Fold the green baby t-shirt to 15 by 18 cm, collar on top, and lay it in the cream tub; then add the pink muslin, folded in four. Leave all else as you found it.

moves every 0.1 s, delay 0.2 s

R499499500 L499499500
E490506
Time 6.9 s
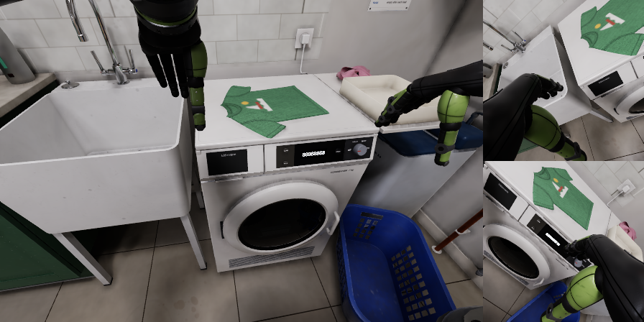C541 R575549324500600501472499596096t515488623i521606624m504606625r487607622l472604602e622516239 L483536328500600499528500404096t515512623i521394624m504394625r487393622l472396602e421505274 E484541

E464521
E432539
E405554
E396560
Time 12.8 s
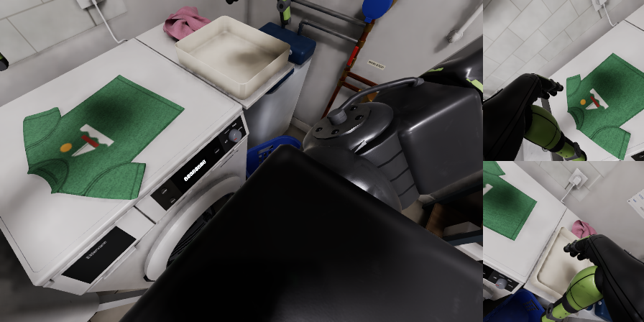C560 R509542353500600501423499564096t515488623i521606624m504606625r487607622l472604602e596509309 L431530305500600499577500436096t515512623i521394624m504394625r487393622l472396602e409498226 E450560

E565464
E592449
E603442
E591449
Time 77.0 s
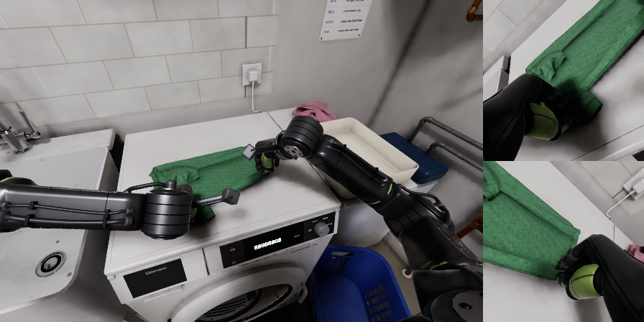C542 R519605357499600503466497594000t515548621i522556625m502553625r488549621l472551609e591592307 L470612323498600506529506404000t516457622i521444625m504445624r487448622l473447610e404546281 E482542

R500498500500499499500 L498491501
R499497500499500499500 L498487503499500499500
R499497500498500499500 L498485504498500499500
R499497500498500499500 L498484505
R499497501498500499500 L497483506498500500500
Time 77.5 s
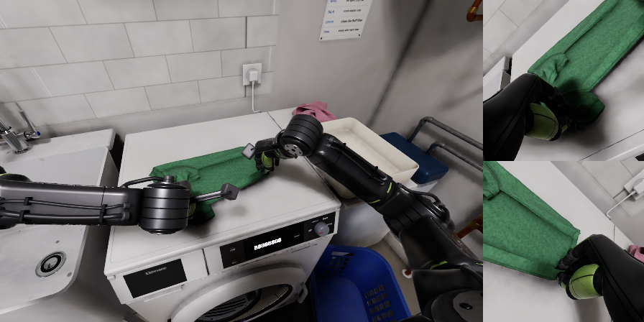C542 R519605357500600502466498594000t515548621i522556625m502553625r488549621l472551609e590591307 L470609323499600505529505404000t516457622i521444625m504446624r487449622l473447610e404545281 E482542

R499497501497500499500 L497484507498500499500e498489497
R499497501497500499500 L497485507498500499500
R499497502497500499500 L496486508497500499500
R499497502497500499500 L495487510497500499500
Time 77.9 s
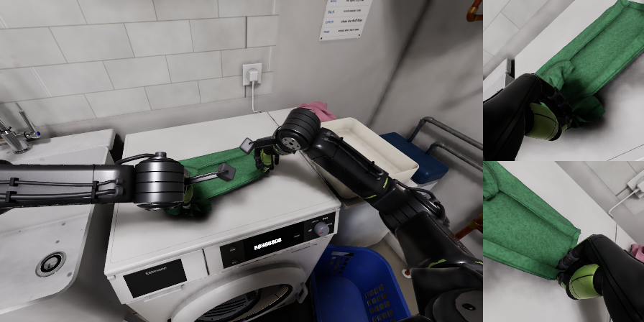C542 R519604358501600498466502594000t515548621i522556625m502553625r488549621l472551609e589591309 L469602326500600501529502404000t516457622i521444625m504446624r487449622l473447610e403541280 E482542

R498496502497500499500 L494487513496500499500
R498496503496500498500 L494487514496500498500
R498497503496500498500 L494488515495500498500
R498497503496500498500 L493490516495500498500
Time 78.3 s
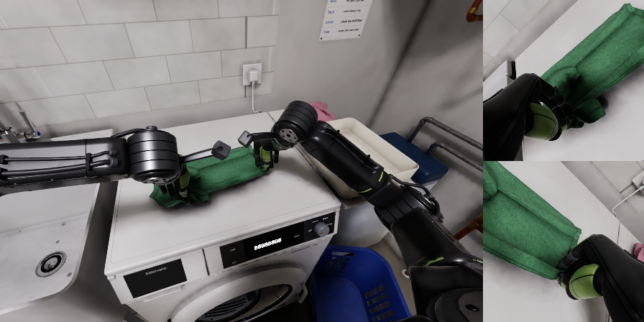C542 R518603359502600493466507594000t515548621i522556626m502553625r488549621l472551609e586590311 L467597331501600496529496404000t516457622i521444625m504446624r487449622l473447610e403538279 E482542

R498498503495500498500 L494492515495500498500
R499498504495500498500 L494495514495500498500
R499499504496500498500 L494498513495500499500
R498500503496500498500 L495501513495500499500
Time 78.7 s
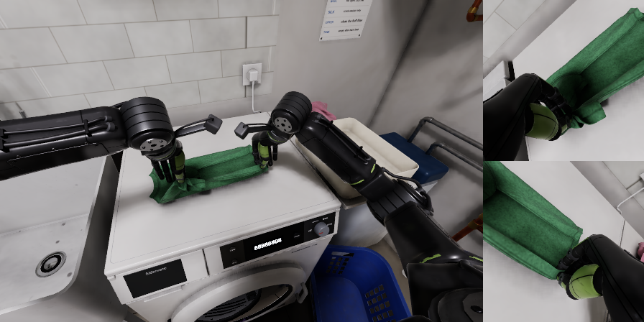C542 R518603361505599486467515593000t515548621i522556626m502553625r488549621l472551609e583588314 L464593338504599488529487405000t516457622i521444625m504446624r487449622l473447610e404538279 E482542

R498501503495500498500 L495503513495499498500
R498502503494500498500 L494504512495499498500e507502505
R498502504494500498500 L494505512495500498500
R498503503495500498500 L495505511495500498500
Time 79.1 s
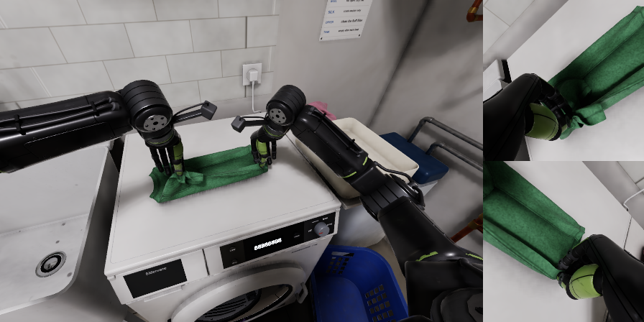C542 R517603362508597478467523592000t515548621i522556626m502553625r488549621l472551609e579586316 L462593344507598480529479407000t516457622i521444625m504446624r487449622l473447610e406539281 E482542

R498503503496500498500 L496507510495499499500
R499503502496500498500e496492505 L496507510496499499500
R499503502495500498500 L495508509496499498500
R499503502496500498500e497491505 L496509508495499498500
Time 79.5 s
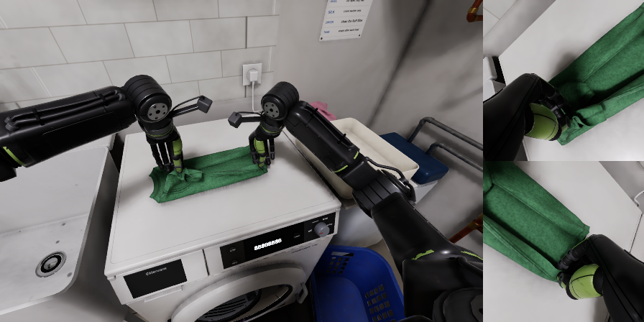C542 R517605364511595470468532589000t515548621i522557626m502553625r488549621l472551609e575585318 L460596349509595472529470409000t516457622i521444625m504446624r487449622l473447610e410541284 E482542

R498504502496500499500 L496511508495499498500
R499503502496500499500 L497511508496499498500
R499503501497500499500 L497510506497499499500
R499502500498500499500 L498508503497500500500
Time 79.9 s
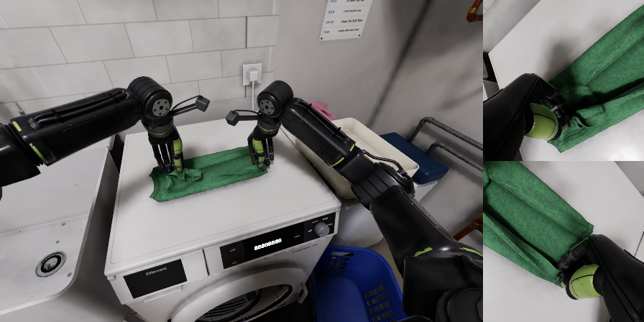C542 R517607365513592464469539587000t515549621i522557626m502553625r488549621l472551609e574582320 L459601354512593464529462412000t516457622i521444625m504446624r487449622l473447610e414545286 E482542

L498503501
L499500499
hold
hold
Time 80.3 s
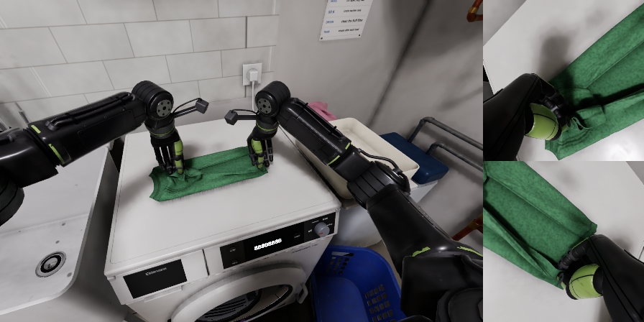C542 R516608365514591460469542585000t515549621i522557626m502553625r488549621l472551609e573581320 L458604356513591460530458414000t516457622i521444625m504446624r487449622l473447610e417547288 E482542

R500499499502500500500t505528483 L499499499502500500500
R500499499504500501500t504519490i498483493m502493497r500503500l500502500 L499499499503500500500t500496499i500504499m501500500r500498500l500498500
R499498499505500502500t501501499i499494497m502501499r500507500l499506500 L500499499505500501500t500503501i500499500m500497501r500494500l500495500
R499498499505500502500t500486503i499503499m501507500r500511500l500511500 L500499499506500502500t500511502i500494501m500493501r500489500l499490500
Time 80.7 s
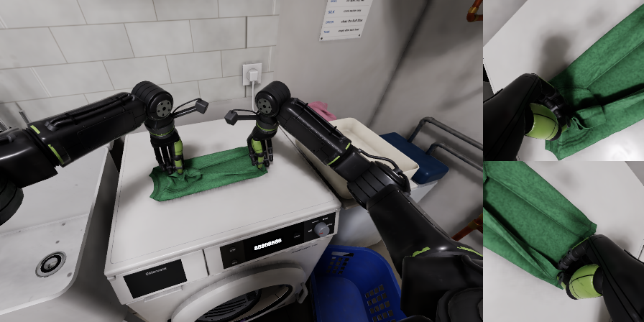C542 R517608366514591461469541586000t515549621i522557626m502553625r488549621l472551609e573582320 L458604356513591461530459414000t516457622i521444625m504446624r487449622l473447610e417547288 E482542

R499499500506500502500t500482504i498505500m501509501 L499499500506500502500t500512502i500493501m500493501l500492500
R499499501507500503500t500482504i498505500m500508501r500507500l500507500 L498499501507500502500m500494500r500493500l500493500
R499499501506500503500i500505500m500505500r500506500l501506500 L498499501507500503500t500506500i500496500m500495500r500496500l500495500
R498498501506500502500t500495500i500505500m500504500r500506500l501506500 L498499501506500502500t500505500i500496500m500495500r500496500l500494500
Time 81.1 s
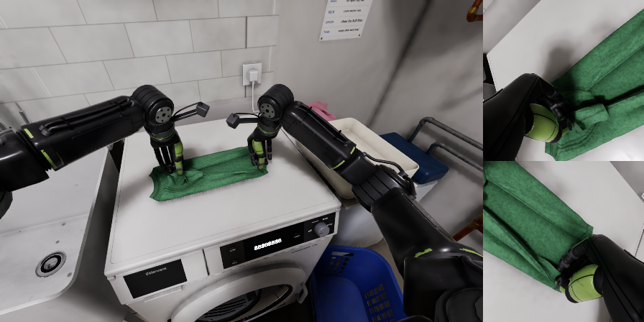C542 R516608366511594469468533589007t515538623i521559625m504559625r488559621l472561609e576583319 L458605356511594469530467411012t515466624i521439626m504440625r487439622l472438610e414547287 E482542

R498498501506500502500m500503500 L498499502506500502500t500504500i500496500m500496500r500496500l500495500
R498499502505500502500i500502500 L498500502505500502500t500503500i500497500m500497500e499496499
R498499504505500502500r500501500 L498499504505500501500r500498500
R497498506504500501500t500499500i500501500m500501500r500501500l500501500 L498499506504500501500t500502500i500498500m500499500r500498500l500499500
